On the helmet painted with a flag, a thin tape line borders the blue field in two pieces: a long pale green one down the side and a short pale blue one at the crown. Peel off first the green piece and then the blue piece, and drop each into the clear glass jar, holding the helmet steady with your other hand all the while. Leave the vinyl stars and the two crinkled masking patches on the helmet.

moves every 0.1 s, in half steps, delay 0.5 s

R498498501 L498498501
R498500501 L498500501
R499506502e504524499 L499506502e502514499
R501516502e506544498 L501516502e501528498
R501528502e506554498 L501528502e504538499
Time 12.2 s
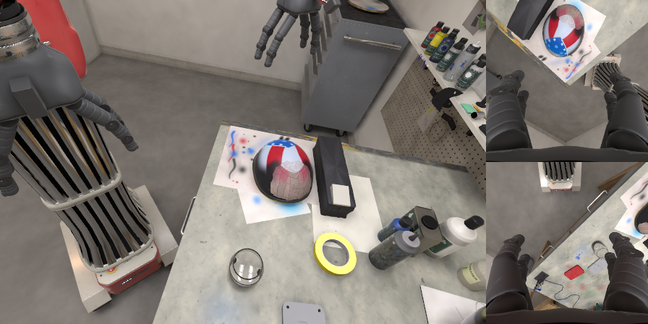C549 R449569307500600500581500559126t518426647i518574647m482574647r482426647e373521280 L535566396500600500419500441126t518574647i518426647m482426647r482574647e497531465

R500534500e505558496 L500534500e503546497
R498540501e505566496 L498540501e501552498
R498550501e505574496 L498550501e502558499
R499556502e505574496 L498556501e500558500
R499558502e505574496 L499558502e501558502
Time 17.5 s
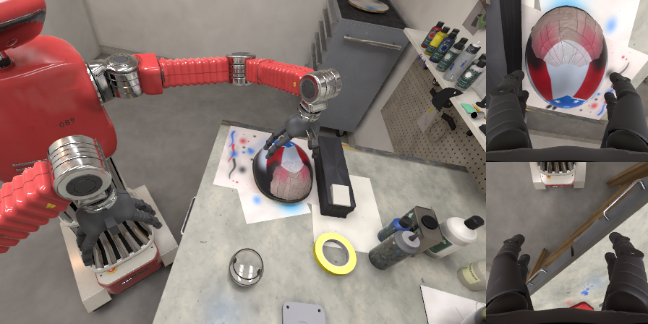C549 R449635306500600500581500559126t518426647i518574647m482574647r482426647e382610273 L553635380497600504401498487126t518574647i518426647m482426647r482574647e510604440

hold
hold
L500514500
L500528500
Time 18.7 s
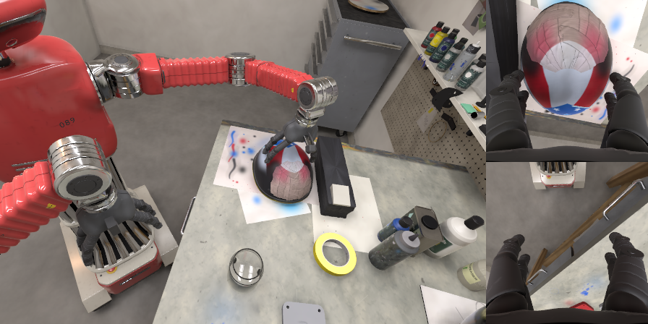C549 R449635307500600500581500559126t518426647i518574647m482574647r482426647e382610273 L553641380497600504401498486126t518574647i518426646m482426647r482574647e510605442

L489486491i500504502m500506503
L493472498i500504502m500507503
L499458502i500502501
L499450502i500499500m500501500
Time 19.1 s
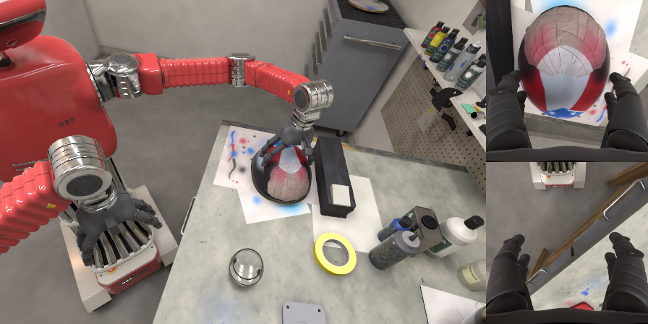C549 R449635307500600500581500559126t518426647i518574647m482574647r482426647e382610273 L549640376498600504401498486126t518574647i518424646m482422645r482574647e510606441

L500452500m500498499e502474493
L499458502e501470496
L499472504e499478502
L499490502
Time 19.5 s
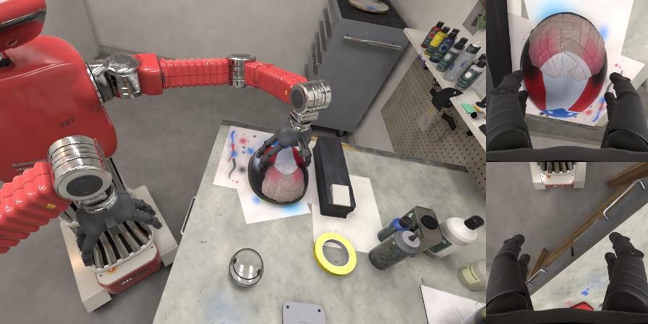C549 R449635307500600500581500559126t518426647i518574647m482574647r482426647e382610273 L548637375497600504401498486126t518574647i518427647m482428647r482574647e511605439

hold
hold
L503518512500510500500
L508540523500520500500
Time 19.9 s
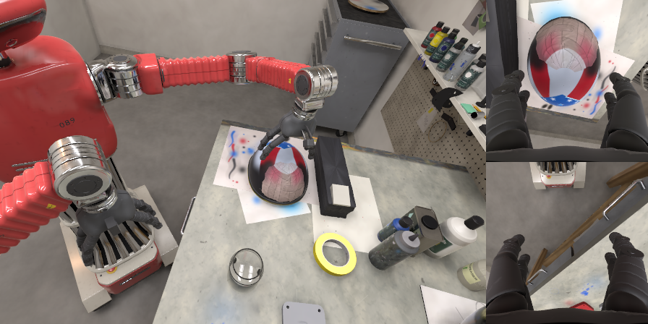C549 R449635307500600500581500559126t518426647i518574647m482574647r482426647e382610273 L548628375497600504401498486126t518574647i518426647m482427647r482574647e511600438

L508550521500516500500
L503546510500510500500
L499532502
L498520501
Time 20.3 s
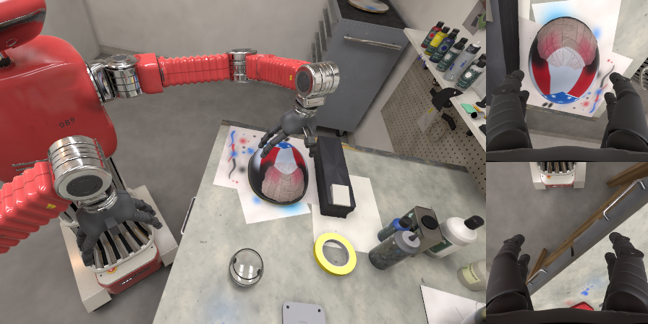C549 R449635306500600500581500559126t518426647i518574647m482574647r482426647e382610273 L548628375497600504401498487126t518574647i518426647m482427647r482574647e511600439

L493508496
L487500489
L484496486i500501500
L483498484
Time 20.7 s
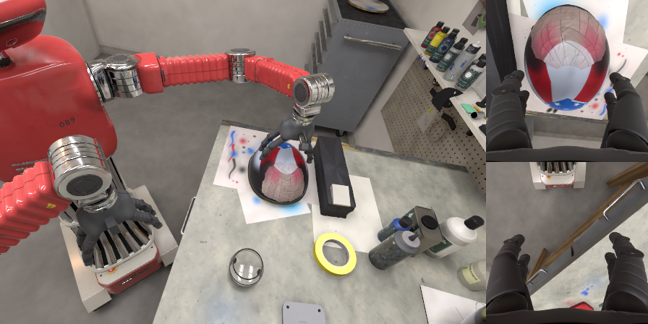C549 R449635306500600500581500559126t518426647i518574647m482574647r482426647e382610273 L549639378498600505400498498126t518574647i518426647m482427647r482574647e509603442

L481498484i500503501
L482496486i500505501m500506502
L487486491i500506502m500508504
L495474497i500506502m500509504
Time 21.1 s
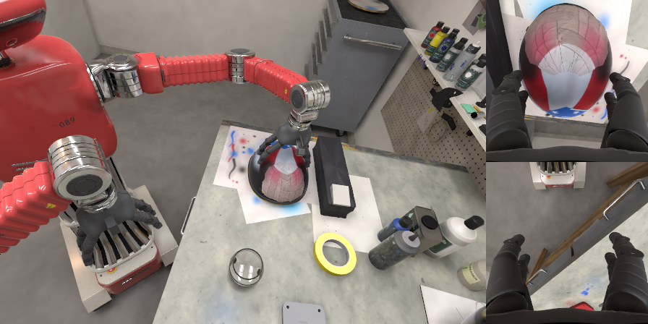C549 R449635307500600500581500559126t518426647i518574647m482574647r482426647e382610273 L548640376498600505400498497126t518574647i518424646m482424646r482574647e510603442

L498458501i500503501
L499450502i500499500m500502501
L499450502m500498499
L498458501
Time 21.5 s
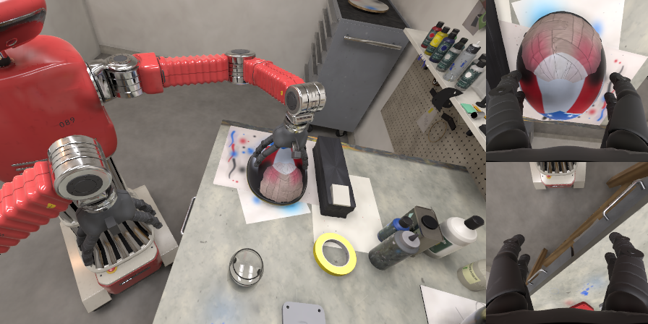C549 R449635307500600500581500559126t518426647i518574647m482574647r482426647e382610273 L545640374498600505400499497126t518574647i518424646m482422645r482574647e510603441

L498474501m500498499
hold
L501496502
hold
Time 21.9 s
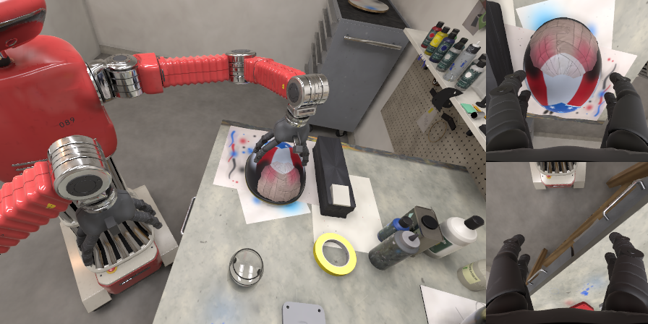C549 R449635307500600500581500559126t518426647i518574647m482574647r482426647e382610273 L544631373498600504400498498126t518574647i518427647m482428648r482574647e511601439

hold
hold
hold
hold
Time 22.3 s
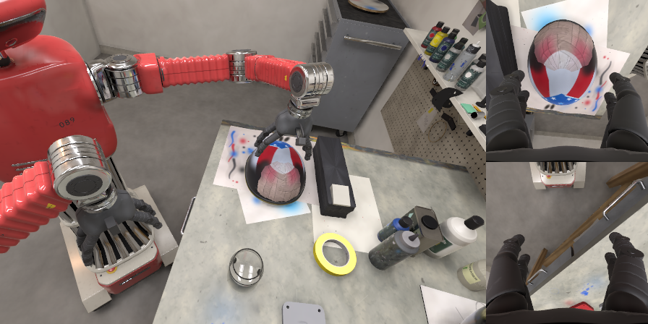C549 R449635307500600500581500559126t518426647i518574647m482574647r482426647e382610273 L544628373498600505400498497126t518574647i518426647m482427647r482574647e511600438

hold
hold
hold
hold
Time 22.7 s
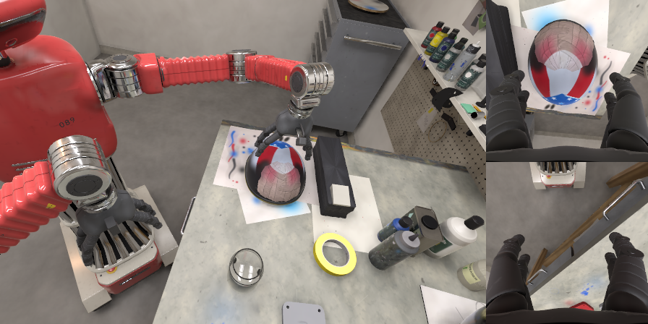C549 R449635307500600500581500559126t518426647i518574647m482574647r482426647e382610273 L544628373498600505400498497126t518574647i518426647m482427647r482574647e511600438

hold
hold
Re492476492
Re486456487
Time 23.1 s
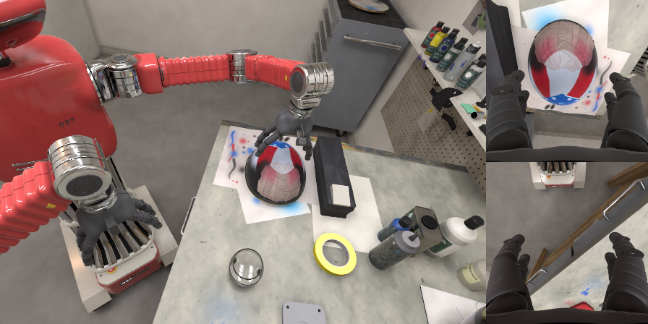C549 R449635307500600500581500559126t518426647i518574647m482574647r482426647e382610273 L544628373498600505400498497126t518574647i518426647m482427647r482574647e511600438

Re484446488
Re483444490
Re481438493
Re484442496
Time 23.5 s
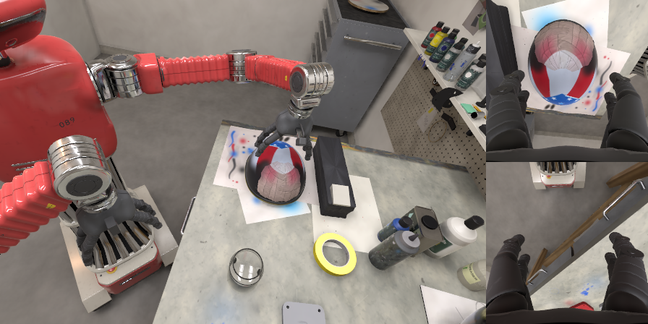C549 R449635307500600500581500559126t518426647i518574647m482574647r482426647e382608273 L544628373498600505400498497126t518574647i518426647m482427647r482574647e511600438

R504496505506504498500t500504500i500496500m500496500r500504500e489460499 L499498502499482498500t500496500i500504500m500503500r500496500
R514496513512508497500t500507500i500493500m500493500r500507500 L498498501501456498500t500492500i500507500m500507500r500492500
R523494523519514493500t500510500i500491500m500491500r500509500 L498496501501428496500t500490500i500509500m500509500r500490500
R529496529525518491500t500510500i500490500m500490500r500510500 L498498501501404496500t500490500i500510500m500510500r500490500
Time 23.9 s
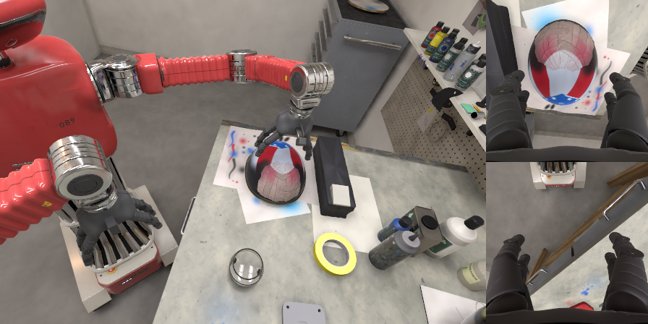C549 R449635307500600500581500559126t518426647i518574647m482574647r482426647e378596271 L545628373498600505400498497126t518574647i518426647m482427647r482574647e511600438

R534494532528520490500t500508500i500490500m500490500r500510500 L499498502503392495500t500492500i500510500m500510500r500490500
R535496536530522490500t500506500i500489500m500489500r500511500 L499496502503390495500t500494500i500511500m500510500r500490500
R537496536532522489500t500505500i500489500m500489500r500511500 L499496502503388495500t500495500i500511500m500510500r500489500e501496502
R536496534530522490500t500506500i500489500m500489500r500511500 L498496501503390495500t500494500i500511500m500510500r500489500
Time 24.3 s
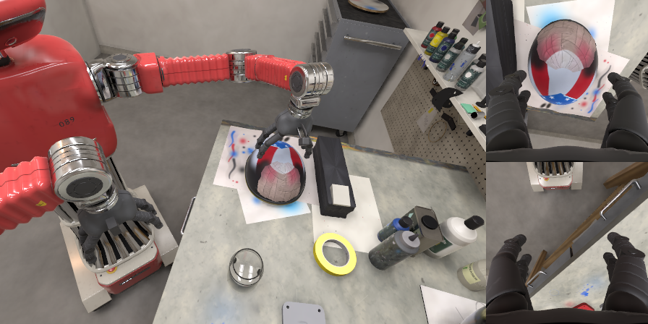C549 R451635308502600505583496555120t518432647i518568647m482568647r482432647e378592271 L544628373498600505403499476120t518568647i518432647m482432647r482568647e511600438

R537496536530522490500t500507500i500489500m500489500r500511500e502530499 L500496500503388495500t500493500i500511498m500510499r500489497
R535494536530522490500t500508500i500489500m500489500r500511500 L500498500502388493500t500493500i500511493m500510495r500489493
R535496536530522490500t500508500i500489500m500489500r500511500 L499498502502388493500t500492500i500511489m500511491r500489489
R535496536530522490500t500508500i500489500m500489500r500511500 L499498502503390495500t500492497i500510486m500510487r500490487
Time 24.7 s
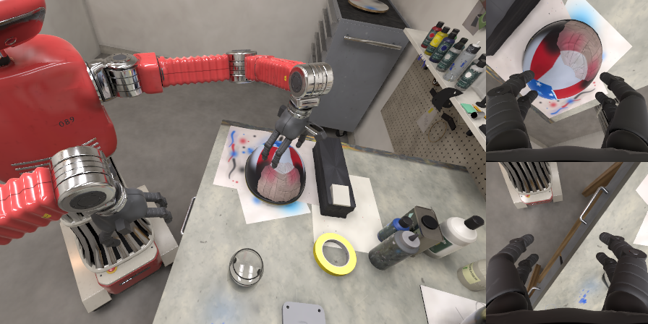C549 R459635315511596524590480540096t518443647i518555647m482555647r482445647e379599271 L544628373498600505447503416096t518557647i518445647m482445647r482555647e511600438

R537496536530522490500t500508500i500489500m500489500r500511500 L499498502501390496500t500491493i500509490m500510488r500490490
R537496536530522490500t500508500i500488500m500488500r500512500 L498496501503388495500t500492490i500509495m500510493r500490495e501494502
R537498538532522489500t500509500i500488500m500488500r500512500 L498496501503388495500t500491488i500510499m500510497r500490499
R538496539532524489500t500510500i500488500m500488500r500512500 L498496501503388495500t500491491i500511500m500510499r500489500
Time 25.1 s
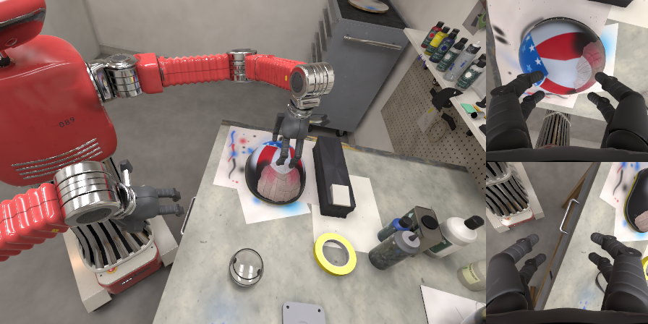C549 R468634324525586544592465516071t518453647i518540647m482540647r482460647e380605271 L544628373498600505535505406070t518547647i518462640m482460642r482538640e511600438

R537498538530522490500t500511500e500540506 L499498502503396495500t500491495i500507500m500510500r500495500
R536498540530522488500t500511499i500494499m500494499r500506499 L499496502503408495500t500492498i500505500m500505500r500495500
R536498540530522490500t500511499i500495499m500495499r500505499 L493496512494432491500t500492499i500504500m500505500r500496500
R537498538530522490500t500511500 L482494526480464487500
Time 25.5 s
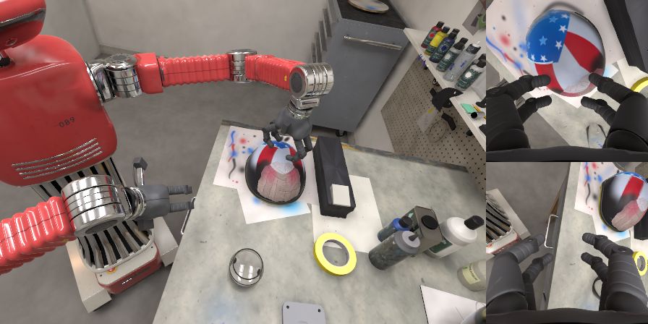C549 R476633331537575555591458496050t518462647i518528647m482528647r482472647e380614272 L544628373498600505587504452049t518537638i518472631m482471631r482527631e511599438

R538498539530522490500t500503499i500493498m500493498r500507498 L474494540472482481500t500495500
R536498542530522490500t500512495i500479491m500479491r500521491 L470494541469488479500t500496500
R538498541530522490500t500502501i500501501m500501501r500499501 L469496538469490479500t500496500
R542500540530524490500t500504499i500497499m500497499r500503499 L471500539469490479500t500499499i500503499m500503499r500497499
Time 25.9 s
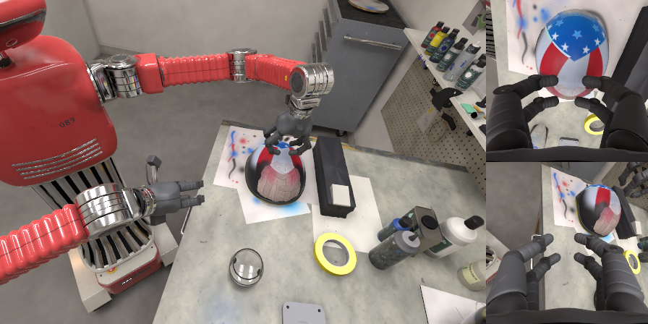C549 R485633339552558563584455471026t518475647i518518647m482518647r482482647e381623274 L544628373498600505598501520028t518525631i518481631m482481631r482519631e510600440

R543500542530524490500t500510496i500490495m500487494r500513494e513538532 L470502541470490481500t500496497i500508496m500507496r500493496
R543500542530524488500t500498501i500507502m500506502r500494502 L469504539470490481500t500499500i500501500m500501500r500499500
R545502544530524488500t500495503 L471506539469490479500t500499501i500498501m500498501r500503501e413520584
R546502546530522490500e519558563 L471508539469488479500i500496502m500496502r500504502e407530577
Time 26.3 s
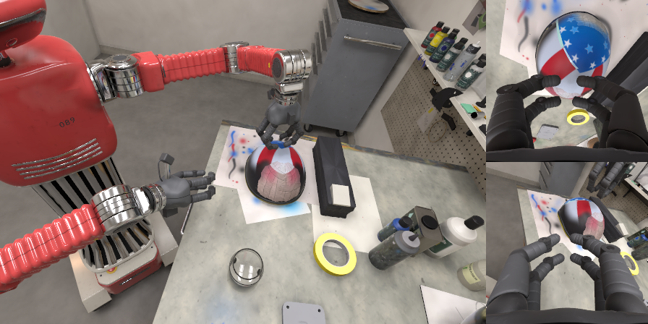C549 R495633347567537564574459446000t518488644i518504642m482507643r482493643e383633279 L539627381514598483593493536019t518519631i518484631m482484631r482516631e501602460

R545502544528520490500e521564577 L471510539470488481500
R545504542526520491500e518570590 L471514537470490481500
R541506537521518492500 L472514535472490481500
R537506529514512496500 L475512532476492482500
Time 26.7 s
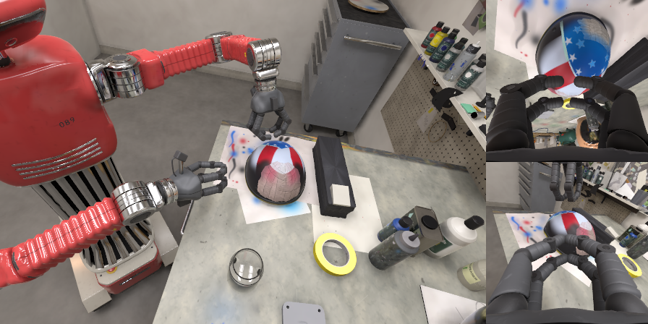C549 R504633355579520558561466429003t518489645i518507644m482509645r482491645e386641287 L534628388528590467589489544013t518516630i518487629m482487629r482513629e485605480

R528506519508508498500e513512542 L480512526480494487500
R513502509504504499500e507502517 L485510521485494490500
L491506511490496492500
hold
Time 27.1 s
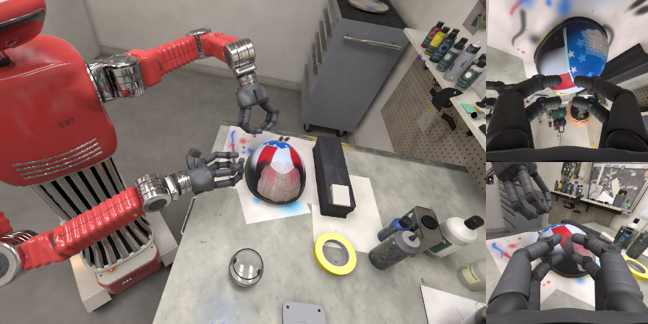C549 R514633363587503549549478416014t518485647i518515646m482515647r482485647e391654304 L529631395543576451583487554016t518516631i518485631m482484631r482516631e464613493

L499500502
hold
hold
hold
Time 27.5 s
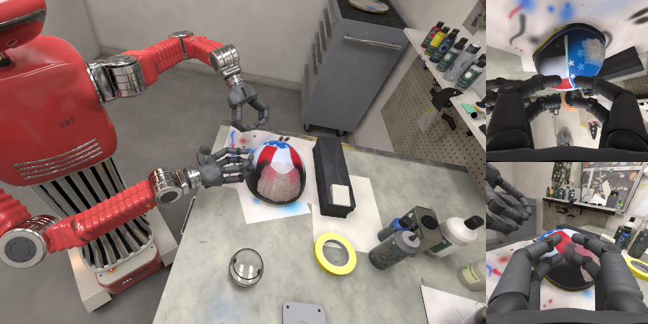C549 R518634367589499545544481412014t518485647i518515646m482515647r482485647e393655309 L526633400552564444579487560016t518516631i518485631m482484631r482516631e450619498

R500496500
hold
R500494500
hold
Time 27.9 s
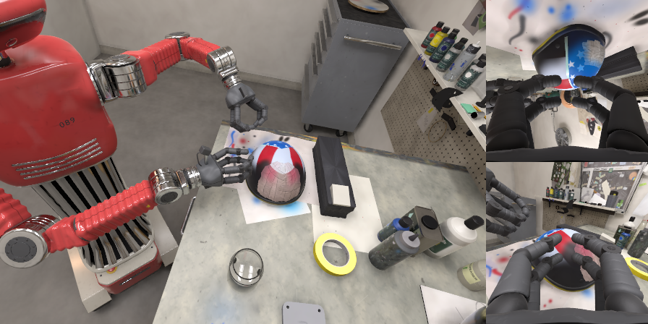C549 R518634366589500545544481412014t518485647i518515646m482515647r482485647e393655309 L526633400553563444579487560016t518516631i518485631m482484631r482516631e450619498

hold
hold
Re500494494
Re502484483
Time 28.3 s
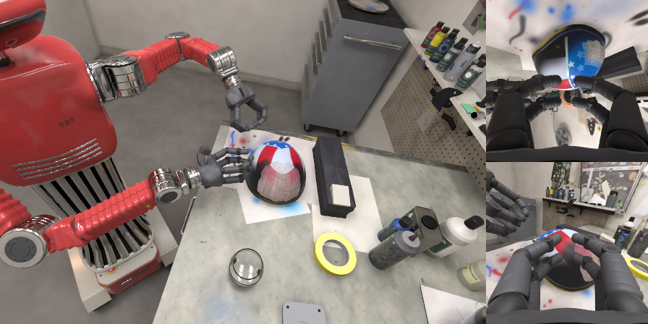C549 R518634366589500545544481412014t518485647i518515646m482515647r482485647e393655309 L526633400553563444579487560016t518516631i518485631m482484631r482516631e450619498

Re504478476
Re504476476
Re504476478
Re505476482
R503500503499500498500 L501500498498498501500
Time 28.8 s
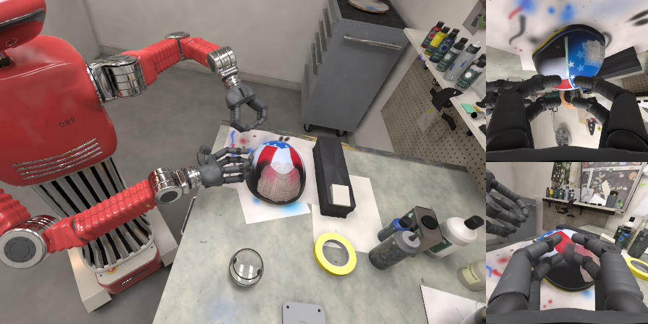C549 R519634366589500545544481412014t518485647i518515646m482515647r482485647e393653308 L526633400553563444579487560016t518516631i518485631m482484631r482516631e450619498

R513504509497498497500 L504506493499494502500
R519510516495498497500 L509514487499490502500
R523514515495498497500 L514520482496488501500
R518518514497498497500 L515522479496488499500
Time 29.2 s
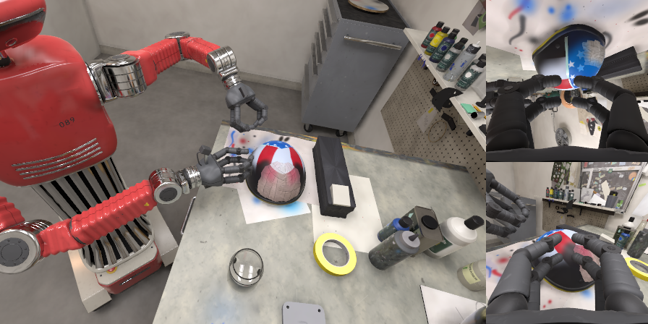C549 R519634366589499545544481412014t518485647i518515646m482515647r482485647e394648303 L526633400553563444579487560016t518516631i518485631m482484631r482516631e450619498

R512518507 L516520481499488496500
R506520507 L514518484501490496500
R503520503 L511514489501492496500
R501516502 L509508494499494496500
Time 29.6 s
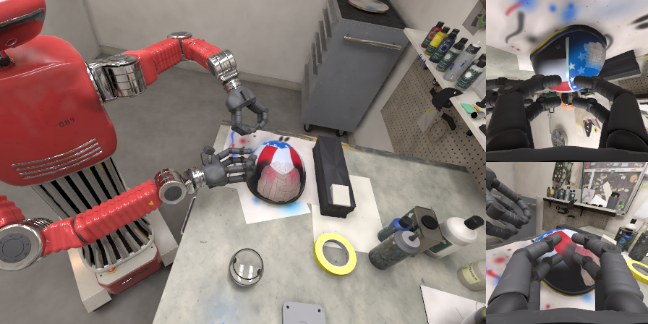C549 R522636369589499546545478413014t518485647i518515646m482515647r482485647e397646305 L528636397555563446575489565016t518516631i518484631m482484631r482516631e453618497

hold
hold
hold
hold
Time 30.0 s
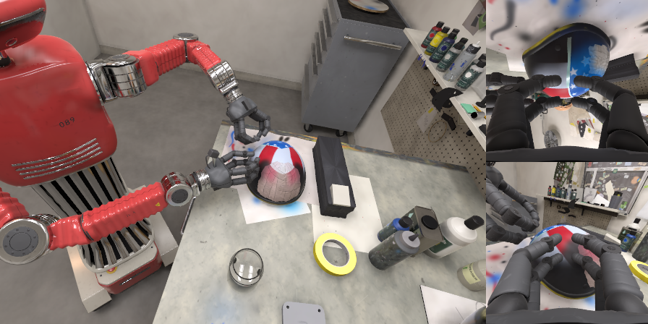C549 R524640370588498547545477414014t518485647i518515646m482515647r482485647e398646307 L531641394561562450570488570016t518516631i518484631m482484631r482516631e458618495

Rm500499500
hold
hold
L511504495
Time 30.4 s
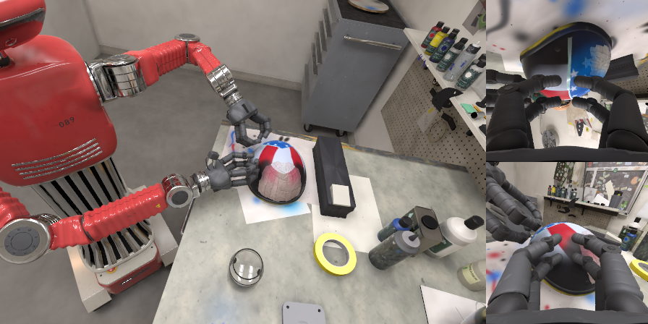C549 R524641370588498547545477414014t518485647i518515646m482515647r482485647e398646308 L531641394562561450569488571016t518516631i518484631m482484631r482516631e458619495

L520512490
L518512491
L509508494
L503500497
hold
L502500499i500499500
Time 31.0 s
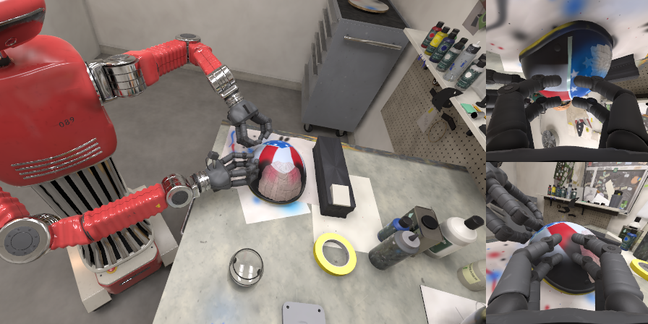C549 R524641370588498547545477414014t518485647i518515646m482515646r482485647e398646308 L533642392562561450569488571016t518516631i518484631m482484631r482516631e460619494

R501498502 Lt500500501
hold
R500500500 L502500501
R500504500 L504500501
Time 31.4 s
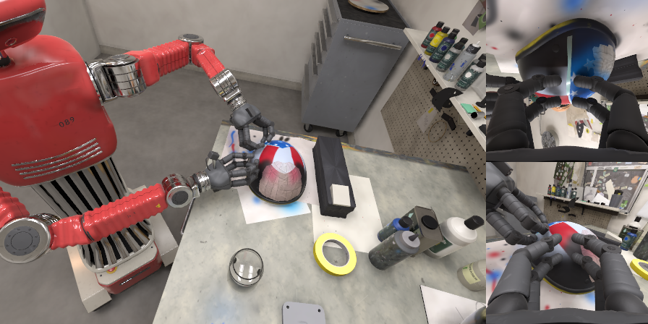C549 R524642370588498547545477414014t518485647i518515646m482515646r482485647e398646308 L535644392562561450569488571016t518516630i518484630m482484631r482516631e462618494

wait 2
Rm500501500
hold
Lt500499501i500501500m500502500r500498500
Rm500500501 Lt500496501i500505500m500505500r500495500
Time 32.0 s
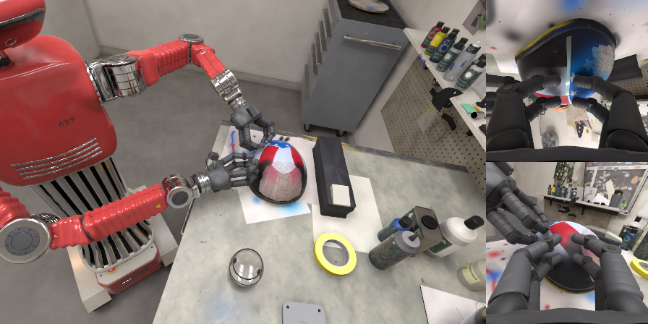C549 R524642370588498547545477414014t518485647i518515646m482515646r482485647e398646308 L535644392562561450569488571016t518515630i518484630m482484631r482516631e462618494

hold
Rm500500501 L502500499t500497500i500505500m500505500r500495500
Lt500497501i500504501m500505500r500495500
Li500504501m500505500r500495500
Lt500497501i500504501m500505500r500495500
R502500501 Lt500497501i500505501m500504500r500496500
Lt500501500i500501500m500502499r500498499
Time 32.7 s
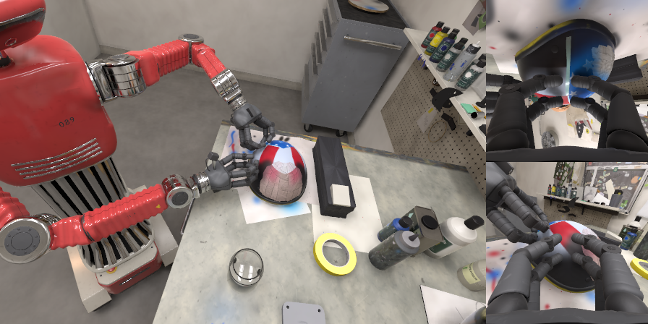C549 R524642369588498547545477414014t518485647i518515646m482515647r482485647e398647308 L535644392562561450569487571007t518511630i518488630m482489631r482511631e462618494

Lt500498498i500504497m500505496r500495496
Lt500497498i500505497m500506496r500493496
Lm500506497r500494497
Rm500500499
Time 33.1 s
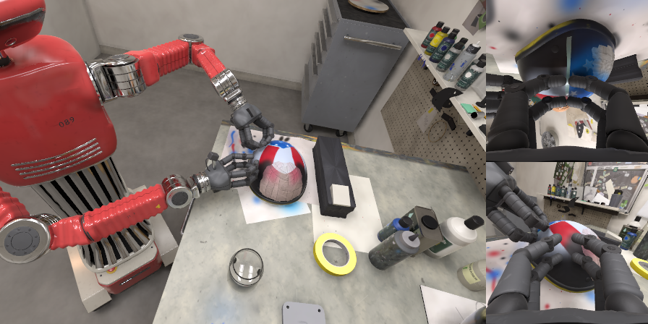C549 R524642370589498547545477414014t518485647i518515646m482515647r482485647e398647308 L535643392562561450569488571000t518508631i518493631m482493631r482507631e462618494

hold
hold
L500500500
hold
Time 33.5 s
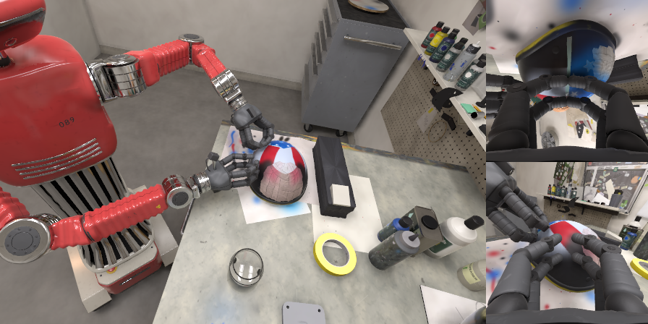C549 R524642370588498547545477414014t518485647i518515646m482515647r482485647e398646308 L535644392562561450569488571000t518507630i518494630m482494630r482506630e462618494

L499498502
L497494503
Rm500500501 L493490506
L489488507
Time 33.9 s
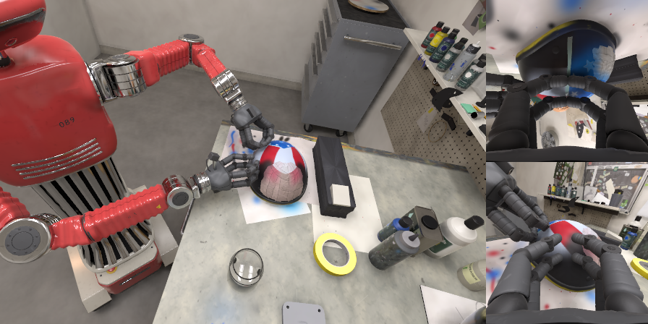C549 R524643370588498547545477414014t518485647i518515646m482515646r482485647e398646308 L535644392562561450569488571000t518507630i518494630m482494631r482506631e462618494

L488488509
R500500500 L486486510
L485482512501502502500e483504507
L483482515501504502500e477508508
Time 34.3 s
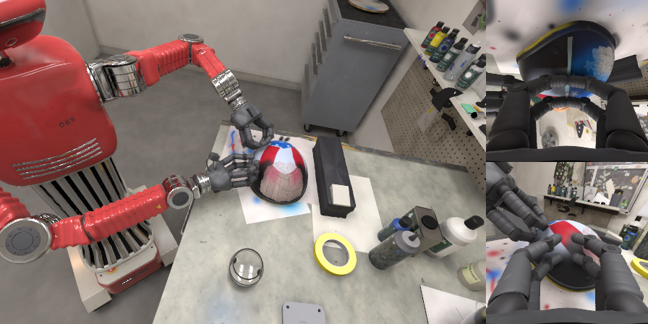C549 R524643370588498547545477414014t518485647i518515646m482515646r482485647e398646308 L535643392562561450569488571000t518507630i518494630m482494631r482506631e461618494

R501500502 L489486511e485502504
hold
hold
hold
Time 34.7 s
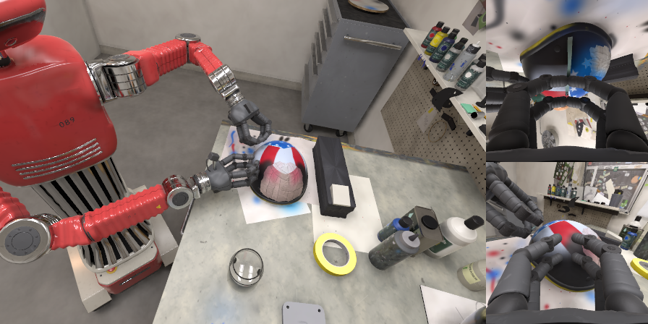C549 R524643369588498547545477414014t518485647i518515646m482515647r482485647e398647308 L531640395561561450570488570000t518507630i518494630m482494631r482506631e458618495

hold
L500498500
L502500499
hold
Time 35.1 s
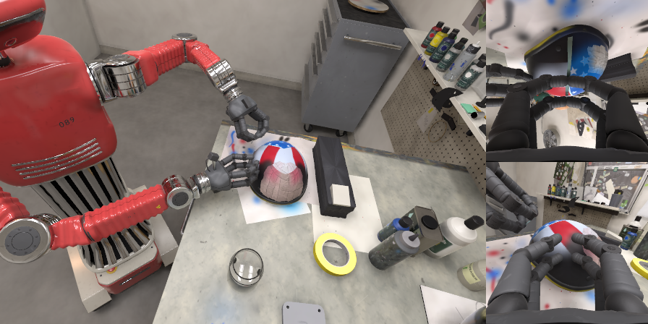C549 R524643370588498547545477414014t518485647i518515646m482515647r482485647e398647308 L530639396561561449571488570000t518507630i518494630m482494631r482506631e456619496

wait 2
L497472497499504502500
Rm500501500 L497444490499508502500
L502426470497516503500
L509418450495522504500e567486473
L517420431495528504500e585486462
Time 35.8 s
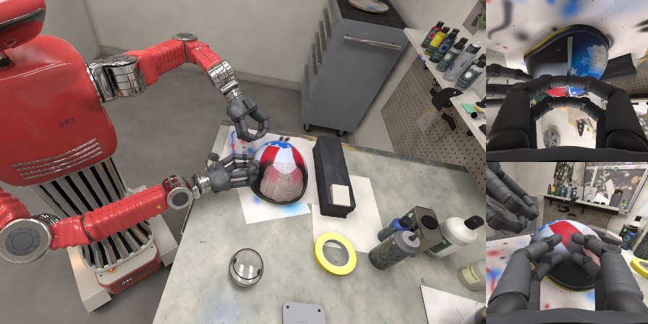C549 R524643370588498547545477414014t518485647i518515646m482515647r482485647e398647308 L531639395561561449571488570000t518507630i518494630m482494631r482506631e456619496

L520424420494532502500e589482455
R500500500 L522432413492534500500
L521438409492536500500
L517446402492538502500
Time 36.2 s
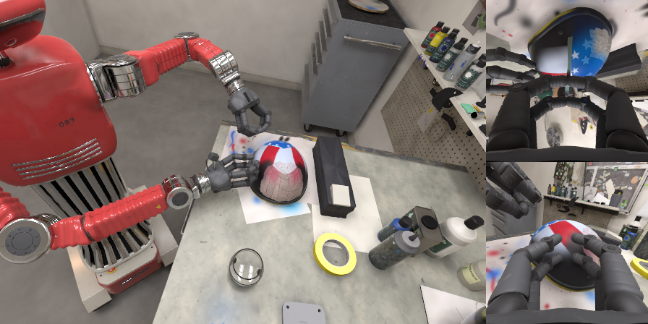C549 R524643370588498547545477414014t518485647i518515646m482515647r482485647e398647308 L530628391555562444576491564000t518507630i518494630m482494631r482506631e464616493

L512460399492536502500
L503476396490538503500
Rm500499500 L494492394490538501500
L485504392492534500500
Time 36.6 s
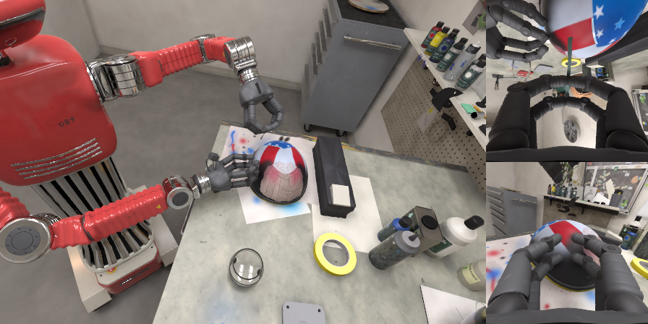C549 R524643370588498547545477414014t518485647i518515646m482515646r482485647e397647308 L534613373539559430589494545000t518507630i518494630m482494631r482506631e483610481

L480512396494530500500
L475512393494526502500
L473510393494522502500
L471504394494520502500
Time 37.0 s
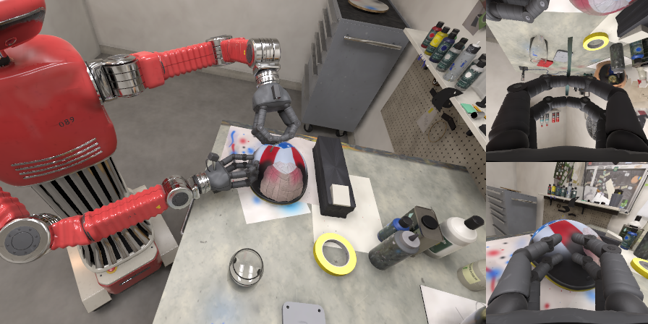C549 R524643369588498547545477414014t518485647i518515646m482515646r482485647e397647308 L534606351516556419598498518000t518507630i518494630m482494631r482506631e497604467

Rm500500501 L472502396496516501500e534484418
L469508394496514501500e530484413
Rm500501501 L470516398496512499500e523490417
R501500504 L474544412496510499500e519504424
